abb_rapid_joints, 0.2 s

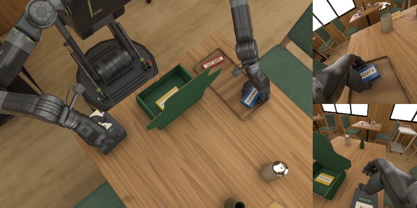R joints 62 70 -35 112 86 -66 46, 505 -267 963, 0 53 -85, 100 1 0, 33, tips 15 23 124, 21 70 125, 4 71 125, -12 71 122, -27 73 109. L joints 99 40 -113 70 65 -33 68, 702 268 766, 11 -20 -97, -97 -22 -7, 47, tips 16 -16 124, 21 -77 125, 4 -78 125, -13 -77 122, -28 -77 109. Torso joints 191. Base. Camera 808 -312 1891, -28 21 -94, 63 78 -1
T_ROB_R: MoveAbsJ [62.3,70.3,-34.9,112.1,86.4,-65.6,45.9], vmax, fine, tool0;
T_ROB_R: g_MoveTo 33.0;
T_ROB_R: Set_thumb [15.0,22.8,124.4];
T_ROB_R: Set_index [21.0,70.4,125.4];
T_ROB_R: Set_middle [4.0,71.0,124.9];
T_ROB_R: Set_ring [-12.5,71.4,121.7];
T_ROB_R: Set_little [-27.4,73.2,109.2];
T_ROB_L: MoveAbsJ [98.8,39.6,-113.3,69.9,65.4,-33.2,67.9], vmax, fine, tool0;
T_ROB_L: g_MoveTo 46.6;
T_ROB_L: Set_thumb [15.7,-16.0,124.3];
T_ROB_L: Set_index [21.0,-77.4,125.1];
T_ROB_L: Set_middle [3.8,-77.6,125.1];
T_ROB_L: Set_ring [-12.5,-76.7,121.7];
T_ROB_L: Set_little [-27.9,-76.7,109.4];
Set_torso [190.7];
Set_base [0.0,0.0,0.0];

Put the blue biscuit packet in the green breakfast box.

T_ROB_R: MoveAbsJ [62.4,70.3,-34.9,112.1,86.4,-65.7,45.9], vmax, fine, tool0;
T_ROB_R: g_MoveTo 33.1;
T_ROB_R: Set_thumb [15.1,22.6,125.0];
T_ROB_R: Set_index [20.9,70.4,125.1];
T_ROB_R: Set_middle [4.0,70.6,125.4];
T_ROB_R: Set_ring [-12.5,71.4,121.8];
T_ROB_R: Set_little [-27.3,73.0,109.2];
T_ROB_L: MoveAbsJ [98.9,39.9,-113.3,70.5,64.7,-33.4,68.5], vmax, fine, tool0;
T_ROB_L: g_MoveTo 30.7;
T_ROB_L: Set_thumb [15.5,-30.8,121.6];
T_ROB_L: Set_index [21.0,-68.9,124.1];
T_ROB_L: Set_middle [3.8,-73.4,124.3];
T_ROB_L: Set_ring [-12.2,-75.2,121.4];
T_ROB_L: Set_little [-27.9,-75.0,109.4];
Set_base [-0.1,0.1,0.0];
